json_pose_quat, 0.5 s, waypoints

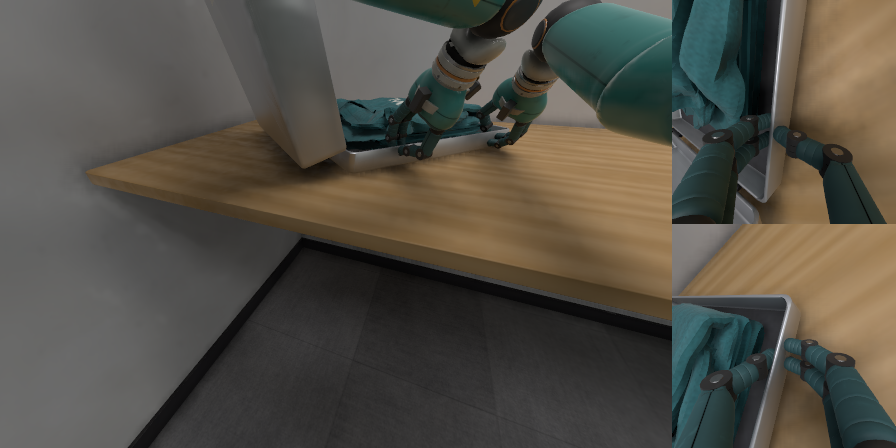R 801 -267 31, 66 -10 -74, -56 -72 -40, 4, tips 0 -14 144, 12 8 146, -12 7 146. L 651 -51 32, 48 25 -84, -67 -52 -53, 0, tips 0 -3 139, 12 -17 147, -12 -17 148. Base. Head 8 34. Camera 188 11 171, 82 12 -56, 14 -99 0
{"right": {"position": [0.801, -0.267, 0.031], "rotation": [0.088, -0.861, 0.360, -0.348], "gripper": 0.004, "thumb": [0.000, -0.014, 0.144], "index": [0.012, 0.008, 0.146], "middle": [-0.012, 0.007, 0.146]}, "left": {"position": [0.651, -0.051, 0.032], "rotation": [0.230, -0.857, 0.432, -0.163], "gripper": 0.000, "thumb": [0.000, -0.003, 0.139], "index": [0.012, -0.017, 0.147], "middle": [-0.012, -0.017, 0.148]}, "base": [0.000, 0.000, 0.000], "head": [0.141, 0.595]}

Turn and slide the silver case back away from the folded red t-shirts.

{"right": {"position": [0.808, -0.258, 0.030], "rotation": [0.103, -0.862, 0.349, -0.352], "gripper": 0.000, "thumb": [0.000, 0.011, 0.129], "index": [0.012, -0.018, 0.134], "middle": [-0.012, -0.017, 0.134]}, "left": {"position": [0.648, -0.049, 0.031], "rotation": [0.231, -0.859, 0.428, -0.160], "thumb": [0.000, -0.018, 0.129], "index": [0.012, 0.008, 0.135], "middle": [-0.012, 0.011, 0.134]}, "base": [0.000, -0.003, 0.006], "head": [0.143, 0.595]}
